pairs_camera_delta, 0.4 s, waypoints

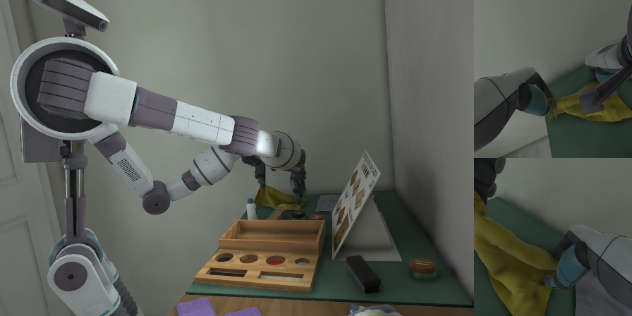R 297 196 1518, 15 98 15, 34 -19 92, 29, tips 21 24 153, 22 92 154, 9 55 93. L 118 127 1512, 18 97 13, -26 18 -95, 0, tips 22 -63 151, 23 -84 154, 9 -56 79. Base. Camera 475, -13 -98 -15

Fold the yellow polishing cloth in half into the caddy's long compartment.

R: position x=+1 y=+6 z=+1 grip=+1 thumb thumb_x=+1 thumb_y=-1 thumb_z=+0 index index_x=-1 index_y=+1 index_z=+1 middle middle_x=+0 middle_y=+0 middle_z=+0 | L: position x=+0 y=+0 z=+0 grip=+1 thumb thumb_x=+0 thumb_y=-5 thumb_z=-2 index index_x=+1 index_y=+6 index_z=-1 middle middle_x=+0 middle_y=+0 middle_z=+0 | base forward=+0 left=+0 turn_left=+0.0
